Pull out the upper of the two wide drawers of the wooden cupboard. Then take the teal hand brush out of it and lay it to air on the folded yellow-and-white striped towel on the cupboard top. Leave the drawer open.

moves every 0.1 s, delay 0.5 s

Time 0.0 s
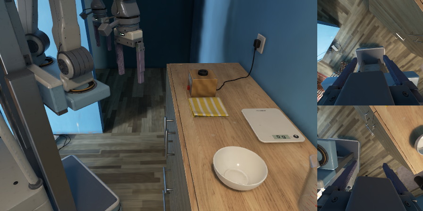C532 R479575412500600500573500431080e422496455 L434587527500600500573500431080e366496520

hold
R500502500 L500502500
R500508500e500508500 L500508500e500508500
R500516500e500517500 L500516500e500517500
R500525500e500525500 L500525500e500525500
R500531500e501527499 L500531500e501528500
R500532500e501527499 L500532500e502528500
R500530500e501527500 L500530500e501527500
R500528500e500527500 L500528500e500527500
R500527500e500527500 L500527500e500527500
R500527500e500527500 L500527500e500527500
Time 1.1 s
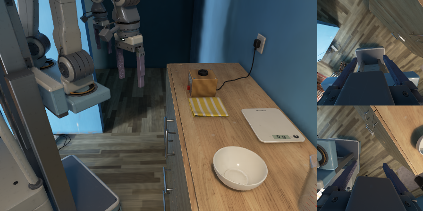C532 R479582412500600500573500431080e422502455 L434595527500600500573500431080e366503520

R500526500e500527500 L500526500e499527500
R500525500e499527500 L500525500e499527500
R500521500e499527501 L500521500e497527500
R500514500e498521501 L500514500e497520500
hold
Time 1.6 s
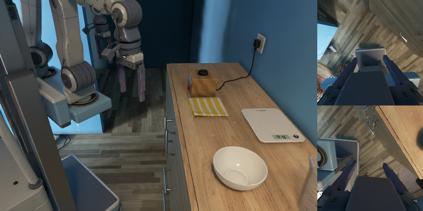C532 R479593412500600500573500431080e422514455 L434606527500600500573500431080e367514520

hold
hold
R500502501
R500508504501499500500
R500517510501498500500
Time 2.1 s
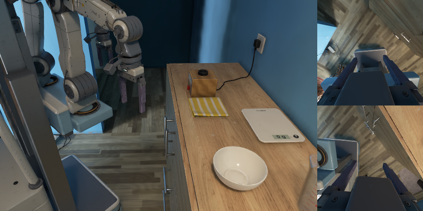C532 R479602412500600500573500431080e422523455 L434615527500600500573500431080e366524520

R501531518502496501500
R501543525502494501500
R501553529502493501500
R501557532503492501492
R501558534503492501500
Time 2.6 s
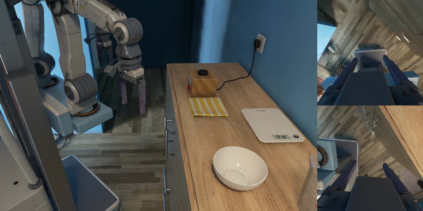C532 R479604413500600501573500432080e422523455 L434615527500600500573500431080e366524520

R501558535503492501495
R501558536503492501500
R502558536504492501494
R503558535504491502500
R503558534503491502494
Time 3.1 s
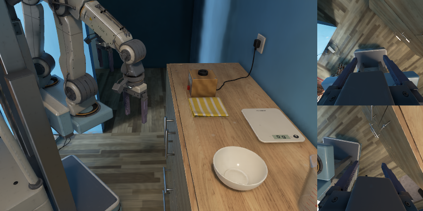C532 R480625425498600504580504440072e426523453 L434615527500600500573500431080e366524520

R503559532502491502500
R502560530501492502494
R502561526499492502500
R500563523497492501493
R499564518495492499500
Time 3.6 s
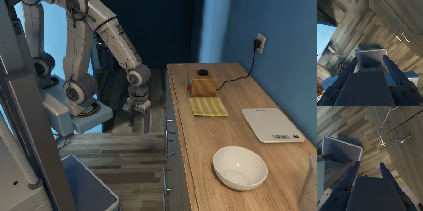C532 R481649439494600508586509450055e444527448 L434615527500600500573500431080e366524520

R497565515493492497492
R498565513491492494500
R499565513490491492496
R503562514488491491500
R507558515486491490500
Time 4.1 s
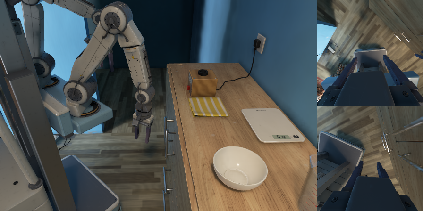C532 R482678451491600504592510462034e472540449 L434615527500600500573500431080e366524520

R512551516483491489500
R516543515481492489500
R520536516480492489500
R524532518480493489500
R528531520481493488500
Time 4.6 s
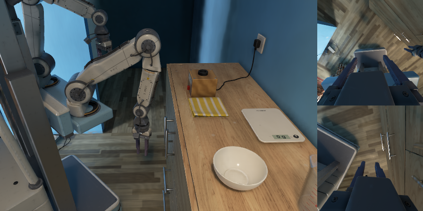C532 R482702456501599489596496472030e494567465 L434615527500600500573500431080e366524520

R531531521481494488500
R534533518481494489500
R533534514482494490500
R527531506487496493500
R519524499491497496500
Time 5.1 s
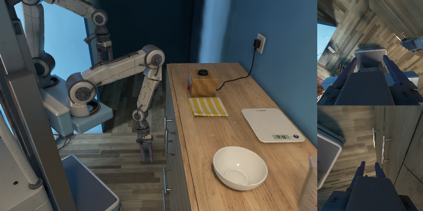C532 R491719463518591463596475487030e493589494 L434615527500600500573500431080e366524520

R511514497496499498500
R505507497
hold
hold
hold
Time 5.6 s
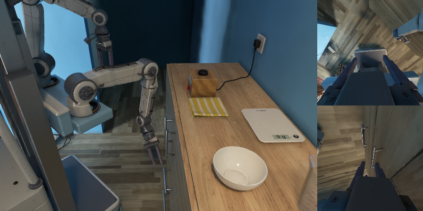C532 R503732468532578446593462501030e487609506 L434615527500600500573500431080e366524520

R503503497
R507508494
R512516488
R515522484
R514525482
R512523484
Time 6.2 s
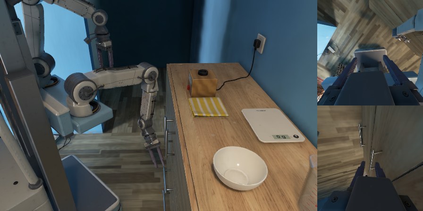C532 R504734467533577445592462502030e487612506 L434615527500600500573500431080e366524520

R508518487
R506514490
R504509494
R502504497
hold
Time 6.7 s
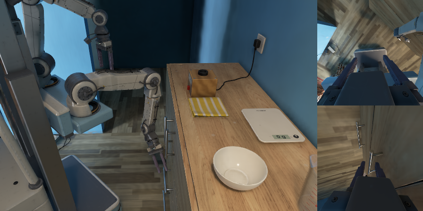C532 R509741462533577445592462502030e491620498 L434615527500600500573500431080e366524520

R500500500500499500470
R500500500
hold
hold
hold
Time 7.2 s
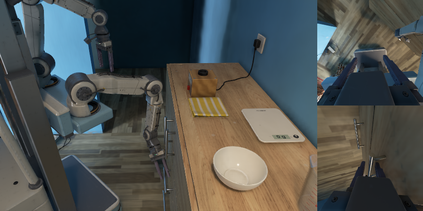C532 R511746459533577445592462502030e492624495 L434615527500600500573500431080e366524520

hold
hold
hold
hold
hold
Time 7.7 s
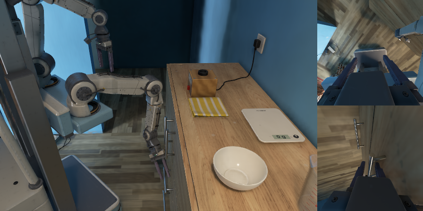C532 R511746459534577445592462503025e492624495 L434615527500600500573500431080e366524520

R496500500
R491500500
R484500499
R476500499
R464500498
R454500498
R445500498
R439500498
R435500497
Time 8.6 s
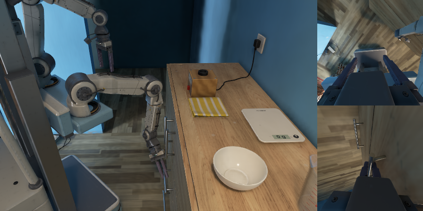C532 R511746459535576445592460503012e492624496 L434615527500600500573500431080e366524520

R433500497
R433500497
R433501497
R433501498500500502500
R433501498
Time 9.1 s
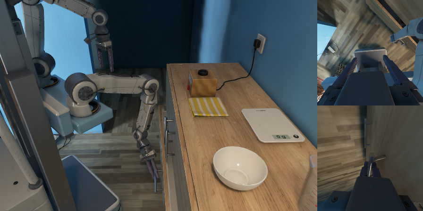C532 R494746458535576446592460503012e484626505 L434615527500600500573500431080e366524520

R434501498
R436501498
R440501498
R445501498
R456501499
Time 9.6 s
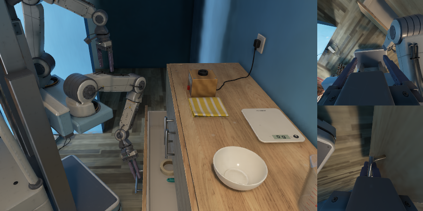C532 R469745457535576445592460503012e461633523 L434615527500600500573500431080e366524520

R467501499
R480501499
hold
hold
R495501500
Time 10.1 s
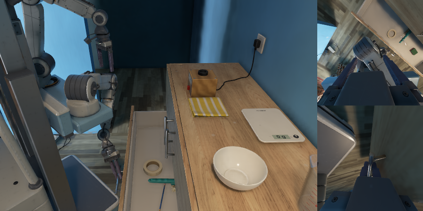C532 R445745457535576446592460503012e420636532 L434615527500600500573500431080e366524520

hold
hold
hold
R497501500500500502518
R498500500
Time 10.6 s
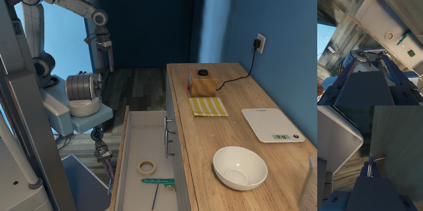C532 R439745456535576446592460503012e412636531 L434615527500600500573500431080e366524520

R499500500
R501499500500500500500
hold
R500500500
hold
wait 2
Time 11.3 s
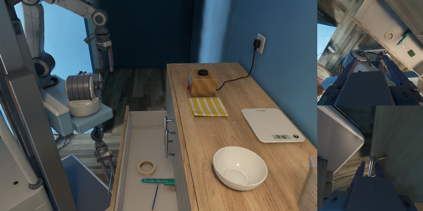C532 R439745456534577446592462503030e413635532 L434615527500600500573500431080e366524520

hold
R497493504
R494486507499501500500
R489476500498504499500
R486470485496508498500
R487471464493513496500
R491475449491517494500
R497480442490520493500
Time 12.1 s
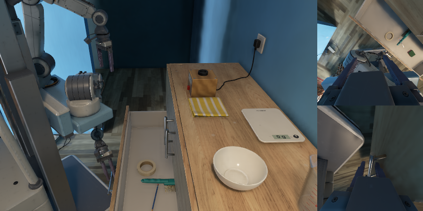C532 R438743458533577445592461502030e411634532 L434615527500600500573500431080e366524520

R501480441490520492500
R503479445490521492500
R503477449490521492500
R502476458492522493500
R501473467493522494503
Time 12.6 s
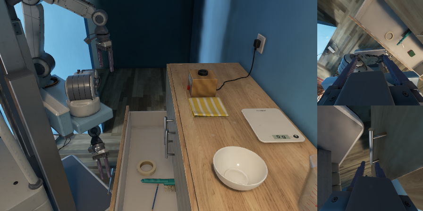C532 R434733444527569433589456490030e409632532 L434615527500600500573500431080e366524520

R504469484497522494500
R511465500501522494505
R522463514506520493500
R532463522510519492504
R538467524513517490500
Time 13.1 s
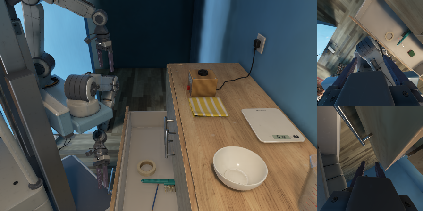C532 R435724424510558419578444470032e444638528 L434615527500600500573500431080e366524520

R540472524514515489504
R540482521515513488500
R540491521516511488503
R540502520518510488500
R540511520519509488504
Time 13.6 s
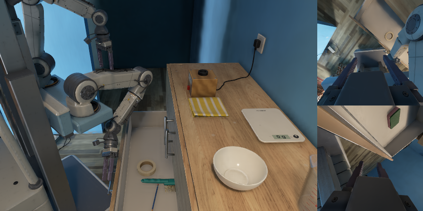C532 R444709429493565424559442444041e485612508 L434615527500600500573500431080e366524520

R541518520519508488500
R542522519519508487503
R542525519519507487500
R543527518519507487500
R542528516519507487500
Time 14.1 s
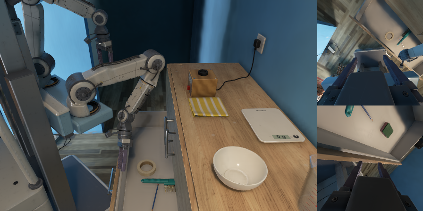C532 R461706437494582443539450423052e496589487 L434615527500600500573500431080e366524520

R541528515519507487500
R538528514519507487500
R536527514519507487500
R533526514519508488500
R530525514519507488500
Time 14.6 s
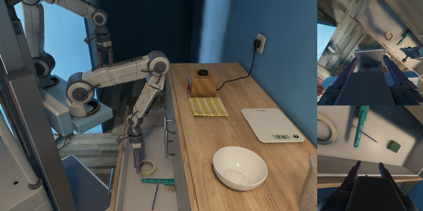C532 R478716445505594468522467408055e501588471 L434615527500600500573500431080e366524520

R523523512515506491500
R516520509511504494500
R509513505506502497500
hold
hold
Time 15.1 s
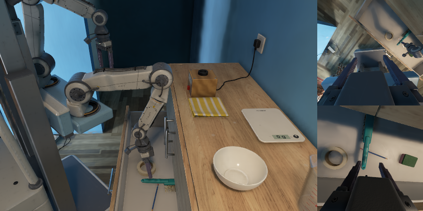C532 R493728451520598492507490401055e504596456 L434615527500600500573500431080e366524520

hold
R500505500
R501511500
R503522500
R505529500500500499500
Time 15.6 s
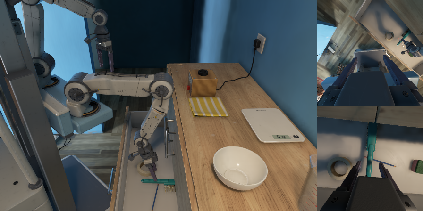C532 R498733453526597501503500400055e505602451 L434615527500600500573500431080e366524520

R506531500
R507528500
R506522501
R505517501
R503511500
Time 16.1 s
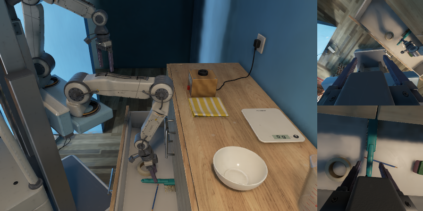C532 R498739453526597501503500400055e505607451 L434615527500600500573500431080e366524520

hold
hold
R499500500500500500460
R500499500500500500460
R500499500500500500462
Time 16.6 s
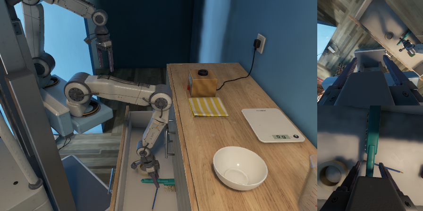C532 R501748453526596501503500400055e504616452 L434615527500600500573500431080e366524520

hold
R500500500
hold
hold
hold
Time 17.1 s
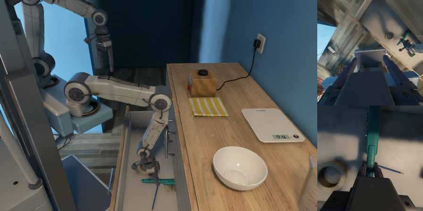C532 R501749453526596501503500400022e504616452 L434615527500600500573500431080e366524520

R499491500
R497481501500501502500
R485468501500502507500
R472459502500504513500
R458453503500505519500
R453450504500506521500
R451448505500506522500
R452445506500506521500
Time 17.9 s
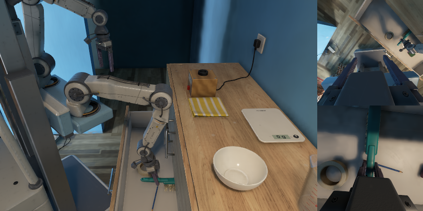C532 R498742453522598500502500400022e505611452 L434615527500600500573500431080e366524520

R455442508499506520500
R459439509498506519500
R464437510497506517500
R470435510497505515500
R476433510496504512500
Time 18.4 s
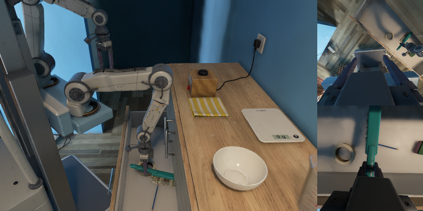C532 R481724455494600500494500400022e503589455 L434615527500600500573500431080e366524520

R482432511496504510500
R488431510496503507500
R493430510496503505500
R496430509496503502500
R498430508496502500500
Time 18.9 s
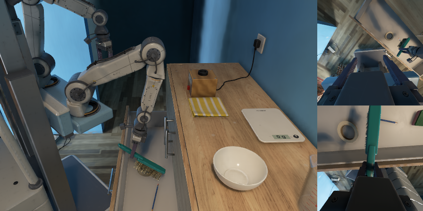C532 R466697459470595498487493401022e493563461 L434615527500600500573500431080e366524520

R499430507496502498500
R499430505497502497500
R498430504497502495500
R497431502498501493500
R497431501498501492500
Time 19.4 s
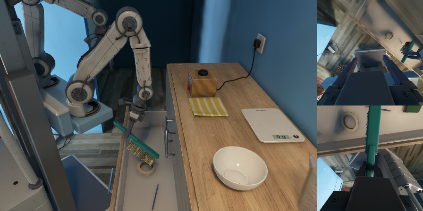C532 R463668463463593493483486402022e468538464 L434615527500600500573500431080e366524520

R499431499499500491500
R505431497499499489500
R512432496499498488500
R526437497500497486500
R539444498500495486500
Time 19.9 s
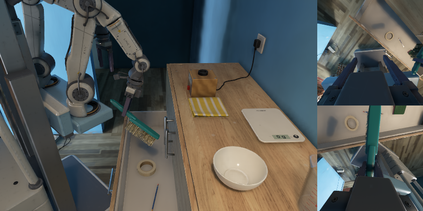C532 R462639465470595491480484403022e434524458 L434615527500600500573500431080e366524520

R553455499501493486500
R561465501501492487500
R568477502502492487500
R571486504503492488500
R573495505503492488500
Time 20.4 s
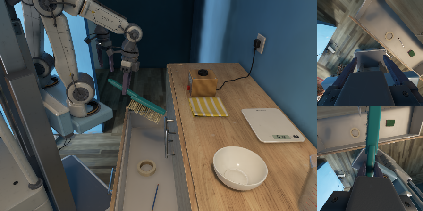C532 R469612463487599490480487403022e411524452 L434615527500600500573500431080e366524520

R573501506503492488500
R572508505504492488500
R572513505504492488500
R569518503504493488500
R565521503503494489500
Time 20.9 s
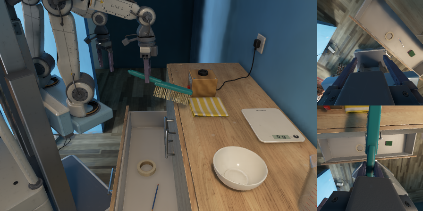C532 R499602465506600493491493401022e423523455 L434615527500600500573500431080e366524520

R552520501502496491500
R537517501502497493500
R520511501
R509505501
hold
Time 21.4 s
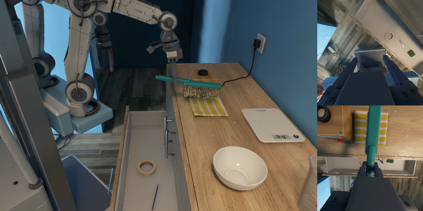C532 R525608466520598499500499400022e442526458 L434615527500600500573500431080e366524520

hold
hold
R500504500
R501509500
R501515500499500499500
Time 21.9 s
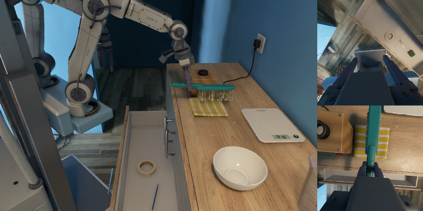C532 R535612466526597501503500400022e449528458 L434615527500600500573500431080e366524520

R502518501
R501517501
R501514501
R500511500
R500509500
R500506500
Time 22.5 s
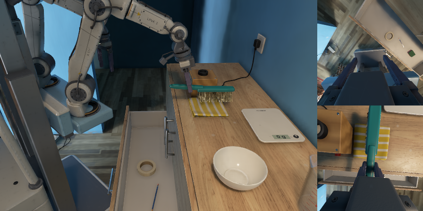C532 R535616466526597501503500400022e451529458 L434615527500600500573500431080e366524520

hold
hold
hold
R499502500500500501538
hold
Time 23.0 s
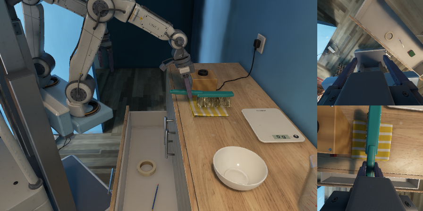C532 R536622466527596500503500400022e453529459 L434615527500600500573500431080e366524520

R500502500
hold
hold
hold
R498494500
R496488500
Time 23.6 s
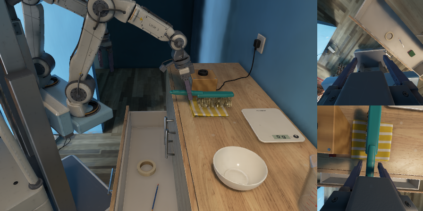C532 R536622466526597500503500400060e453529459 L434615527500600500573500431080e366524520

R493475500
R489465500
R482457499
R475455499
R470458499
R468463500
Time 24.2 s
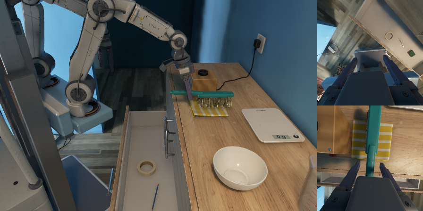C532 R535620466526597500503500400060e451529458 L434615527500600500573500431080e366524520

R473473499
R480481499
R489490499
hold
hold
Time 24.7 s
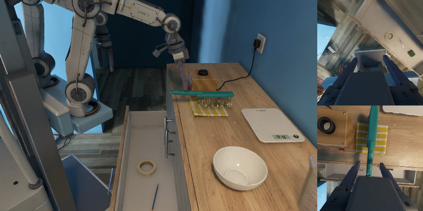C532 R526603466526596500503500400060e437525457 L434615527500600500573500431080e366524520

hold
hold
hold
hold
hold
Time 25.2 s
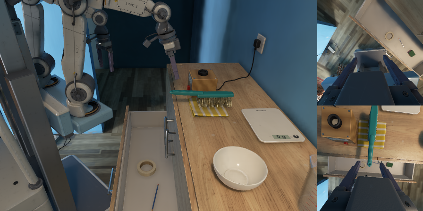C532 R520597466526597500503500400060e431524456 L434615527500600500573500431080e366524520

hold
hold
hold
hold
hold
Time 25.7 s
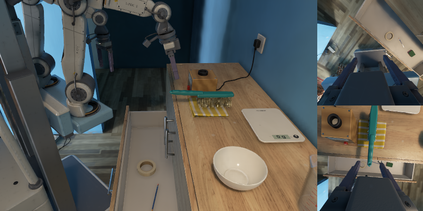C532 R520597466526597500503500400060e431524456 L434615527500600500573500431080e366524520

hold
hold
hold
hold
hold
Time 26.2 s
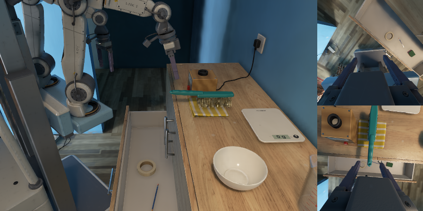C532 R520597466526597500503500400060e431524456 L434615527500600500573500431080e366524520

done
